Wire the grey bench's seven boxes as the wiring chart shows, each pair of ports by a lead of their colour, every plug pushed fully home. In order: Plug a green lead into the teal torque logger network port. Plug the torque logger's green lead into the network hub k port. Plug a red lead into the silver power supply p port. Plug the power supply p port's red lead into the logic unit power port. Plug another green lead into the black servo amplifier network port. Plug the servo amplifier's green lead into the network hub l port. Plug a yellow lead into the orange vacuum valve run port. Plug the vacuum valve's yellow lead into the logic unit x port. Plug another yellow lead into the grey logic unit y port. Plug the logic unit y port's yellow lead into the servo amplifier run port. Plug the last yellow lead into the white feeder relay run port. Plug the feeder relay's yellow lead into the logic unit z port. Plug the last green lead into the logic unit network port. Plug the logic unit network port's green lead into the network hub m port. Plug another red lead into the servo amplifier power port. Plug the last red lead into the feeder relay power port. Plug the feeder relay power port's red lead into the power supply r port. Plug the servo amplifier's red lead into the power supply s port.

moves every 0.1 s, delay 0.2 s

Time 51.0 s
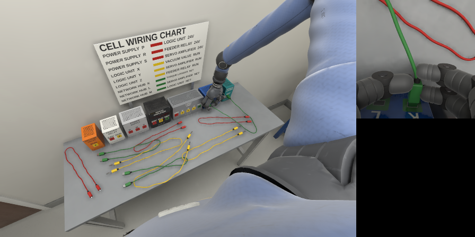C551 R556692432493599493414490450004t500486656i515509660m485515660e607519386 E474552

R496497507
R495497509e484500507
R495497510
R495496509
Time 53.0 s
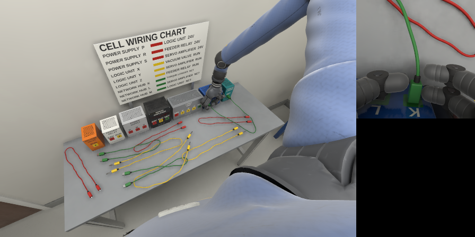C551 R556692433494600493414491449016t500480659i515519660m485519660e604517386 E474552

R504472478501507498500
R506468469502511497500
R507467465502512497500
R506468465502511497500t500496500i500503500m500504500
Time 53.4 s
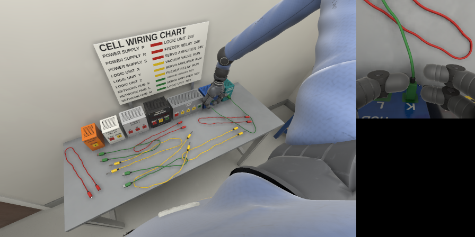C551 R557683428495600495411493454015t500480659i515519660m485518660e610511381 E474552

R505473471501510496500
R504479478500508497500
R501488488500504498500
R500496496
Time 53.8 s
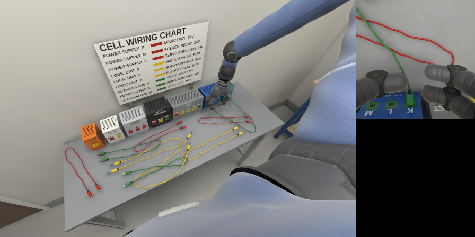C551 R560670415499600500405499470020t500478659i515521660m485520660e621503372 E474552

hold
hold
hold
hold
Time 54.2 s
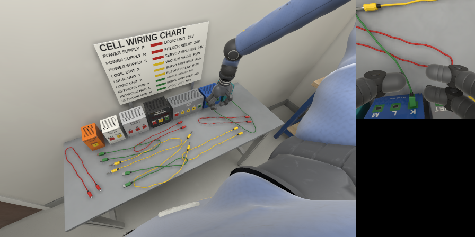C551 R561668412500600500404500474023t500477659i515522660m485522660e623501371 E474552

R500498498
R501497499
R502497499500501500500
R503497499
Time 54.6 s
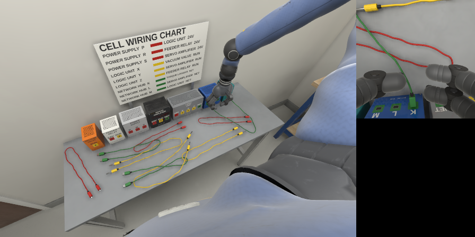C551 R561667412500600500404500473023t500477659i515522660m485522660e623501371 E474552

R504497499501502500500e503500498
R505496500
R506495500501502500500
R506495499501503499500
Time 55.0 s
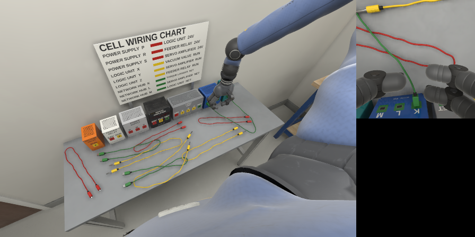C551 R562667412500600501403500476023t500477659i515522660m485522660e624500369 E474552

R507496499500503499500
R508495500500503500500
R509494500501503500500e506499495
R510494499501503499500
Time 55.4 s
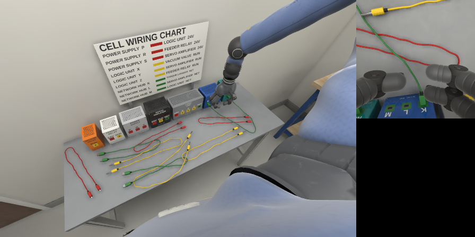C551 R566665412501600501402501480023t500477659i515522660m485522660e626500368 E474552

R510494499501503499500
R511495499501504500500
R511495498501505500500
R511494498501505500500
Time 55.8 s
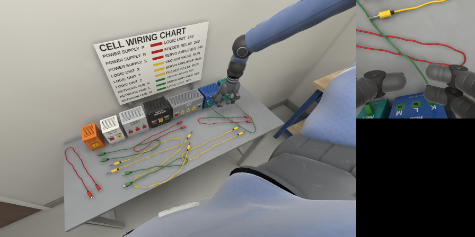C551 R570664413501600502401501484023t500477659i515522660m485522660e630499365 E474552

R512494498501504499500e507499494
R512494498501504499500e506499494
R512494498500505500500e509501492
R513495497500506500500
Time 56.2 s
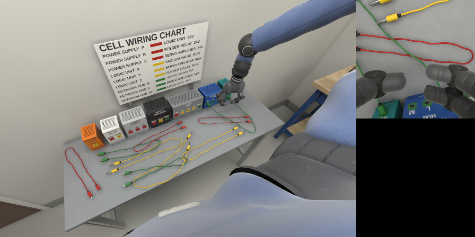C551 R576662412501600504400502491023t500477659i515522660m485522660e635499360 E474552

R513495497501506500500
R513495496501506500500
R513495495501506500500
R512496495501505500500
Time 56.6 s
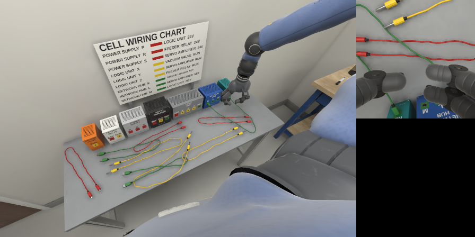C551 R582660412501600504400501501023t500477659i515522660m485522660e640498355 E474552

R512497495500506500500
R511497495500506500500
R511497494500506500500
R511498493500507501500
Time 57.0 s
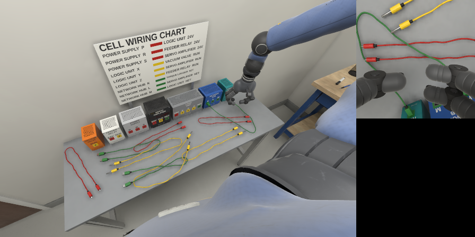C551 R588659410501600505400500510023t500477659i515522660m485522660e646500350 E474552

R511499492501507501500
R510499492501506501500
R508499492500506501500e513511489
R507500492499507501500e514514490
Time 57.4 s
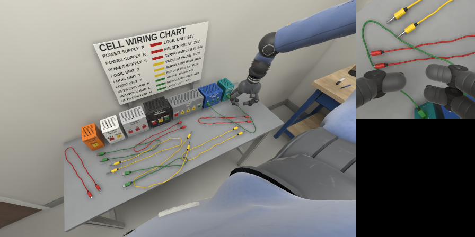C551 R593659408499600506402498520023t500477659i515522660m485522660e652502344 E474552

R506502492499507501500e514515490
R505503491500506501500e514515489
R504503490500506502500e512514489
R503503490499506502500e513515489
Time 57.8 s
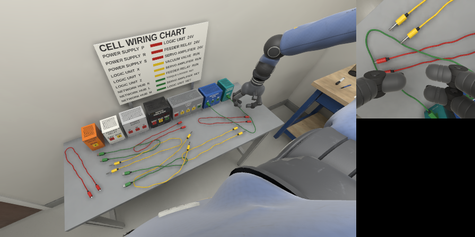C551 R596660405498600505405496530023t500477659i515522660m485522660e658506339 E474552

R502504491499507502500e513519490
R501504491499507502500e511518491
R499505490499506502500e511519491
R497506490499505502500e511520491
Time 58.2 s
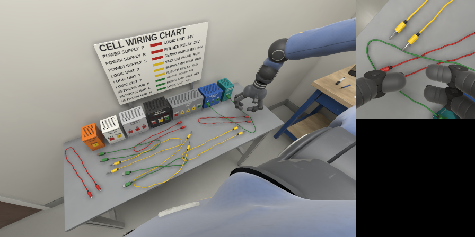C551 R597662401494600504408493539023t500477659i515522660m485522660e663512334 E474552

R495506490499505502500e510520492
R494506490499506502500e509521493
R492506491498506502500e509523494
R491507491498505503500e507523495
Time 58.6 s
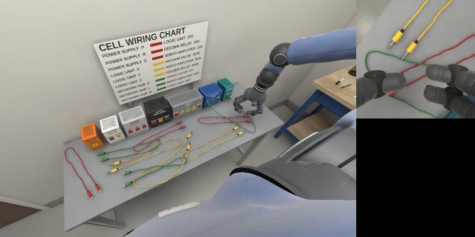C551 R596665397491600503412491547023t500477659i515522660m485522660e667519330 E474552

R490508491498504503500e506522496
R488507492499504502500e505522498
R487507491499505502500e505523497
R485506492498505503500e504521498
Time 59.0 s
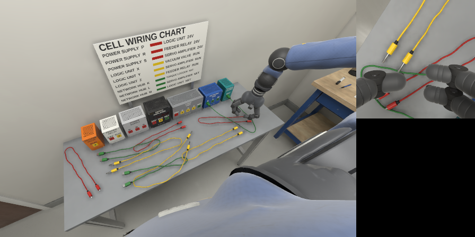C551 R592669394487599501417489554023t500477659i515522660m485522660e670528327 E474552

R484507492498504503500e502522500
R483506493498503502500e502522501
R482506493498503502500e501521502
R481506493498503503500e499520503
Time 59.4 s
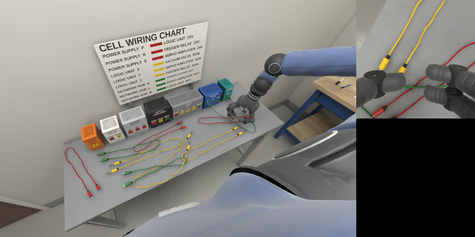C551 R585673391483599500421487560023t500477659i515522660m485522660e672538327 E474552

R479505494498502503500
R478504494498502502500
R478504494498502502500
R477503494498502502500
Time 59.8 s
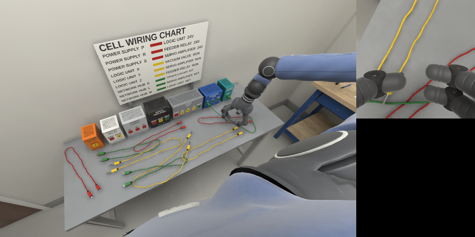C551 R576676388479598497424486563023t500477659i515522660m485522660e672547328 E474552

R477502494499502502500
R477502495499501502500e494515509
R477502495498501502500e493514510
R473501495e491514513
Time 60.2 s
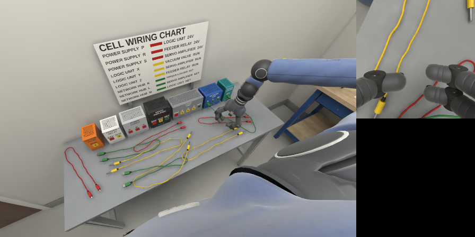C551 R567678386476597496426485566023t500477659i515522660m485522660e670556331 E474552

R473501495498500501500e490515514
R474500495498500501500e490515513
R476501495e490514512
R478500494499500500500e490511512
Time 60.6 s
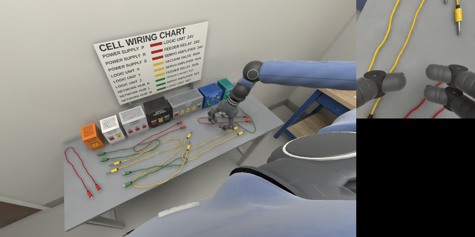C551 R556679385474596493427485567023t500477659i515522660m485522660e666562336 E474552

R478499495498500500500e490509513
R479498495e489509513
R480498495499499499500e489506514
R481498495e488505514
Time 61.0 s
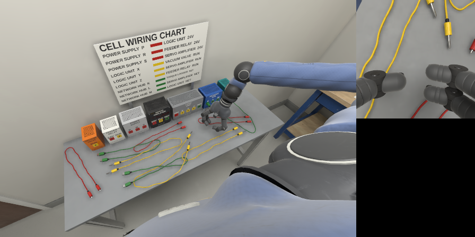C551 R547680383474596491427487568023t500477659i515522660m485522660e661568342 E474552

R481497496499498499500e488506514
R482497495e488505513
R482496496500499499500e488503513
R484496497500499498500e487503514
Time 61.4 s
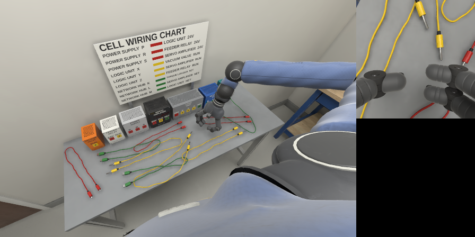C551 R539679381476596489426489566023t500477659i515522660m485522660e656570349 E474552

R485496497500498498500e487501514
R485495497500498498500e487499514
R486495498500499498500e488499513
R487495498501499498500e487498513
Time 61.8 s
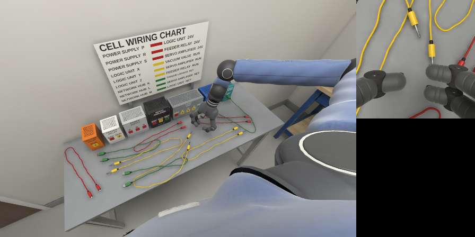C551 R532678380478597488424491565023t500477659i515522660m485522660e650572355 E474552

R488494498501499497500e487498513
R488494499501499497500e487498513
R489494499501498498500e487496512
R490494499501498498500e489494511
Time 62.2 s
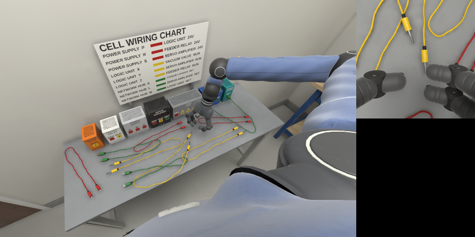C551 R526676380482598489423493563023t500477659i515522660m485522660e644571362 E474552

R491493499501499497500e489495511
R492493500501499497500e490495510
R492494500501499498500e488494510
R493494500502499497500e491494509
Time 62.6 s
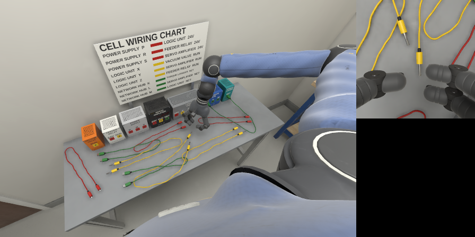C551 R522674380485598490421495562023t500477659i515522660m485522660e638569368 E474552

R494493500502499497500e490493509
R494493500501499498500e490493508
R494494501501499498500e491495507
R495494501502499497500e490494508
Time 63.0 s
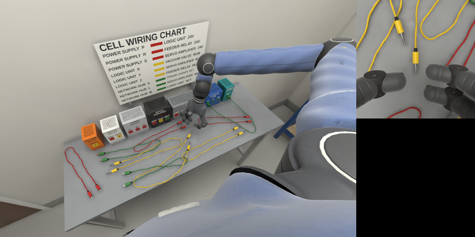C551 R520672381489599492420496560023t500477659i515522660m485522660e633566372 E474552

R496494501502499497500e492493507
R496493502502499498500e494494505
R497493501502499498500e494492505
R497494501502499498500e494492505
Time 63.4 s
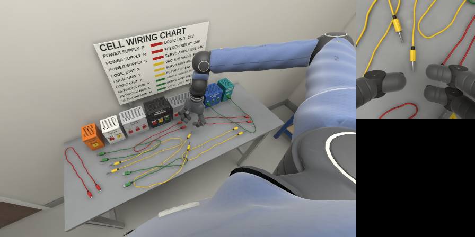C551 R518670382493600494419498559023t500477659i515522660m485522660e628563376 E474552

R497494501501499498500e493493505
R498495501501500498500e494494504
R498495501502500498500e496496503
R498495500e497496502
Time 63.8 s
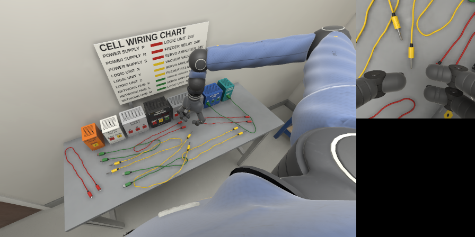C551 R517668383495600496418499558023t500477659i515522660m485522660e625560379 E474552

R498495500501499498500e496497503
R498495501e495496503
R498496501501500499500e497495502
R499496500501500499500
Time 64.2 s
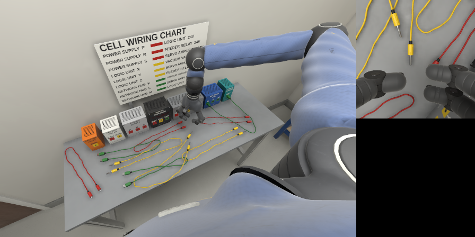C551 R516666384498600498418499557023t500477659i515522660m485522660e622558381 E474552

R500497499501500499500
R499496500501500499500
hold
R499497499
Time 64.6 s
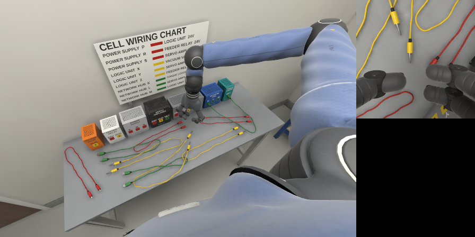C551 R516665385499600499418500557023t500477659i515522660m485522660e621555382 E474552

hold
hold
hold
R497511505e495493503
R494523510501500499500e487488508
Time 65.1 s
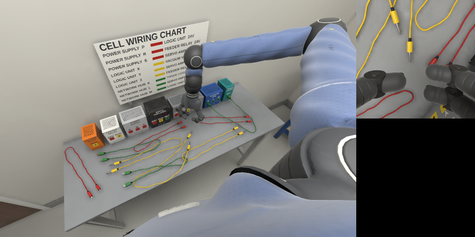C551 R516664385500600499418500557023t500477659i515522660m485522660e620555382 E474552

R492527512e485492509
R492527512e489503506
R493527512e492512504
R494524511e494512503
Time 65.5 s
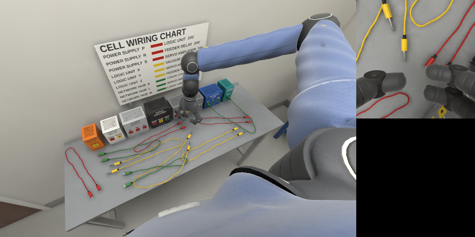C551 R514674389501600500418501557023t500477659i515522660m485522660e614552386 E474551

R497515505e497509501
hold
hold
hold
